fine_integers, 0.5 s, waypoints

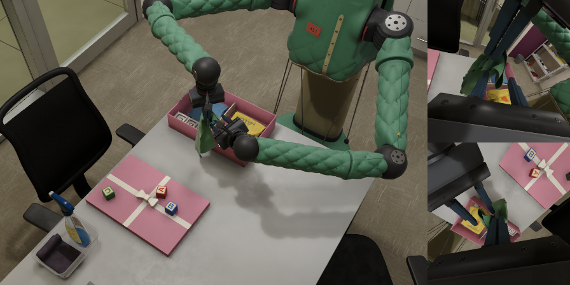R 786 -142 1095, 0 0 -100, 78 -62 0, 2. L 761 -108 1052, -45 -81 -38, -88 34 32, 42. Base. Camera 1670 474 2324, -51 -34 -79, -56 83 1
78630,-14206,109499,-28280,-13669,0,240,76113,-10796,105217,12904,-15139,4622,4183,0,0,0

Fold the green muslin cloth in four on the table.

78646,-14206,109493,-28278,-13679,2,0,76134,-10766,105178,12908,-15137,4624,2783,1,18,2
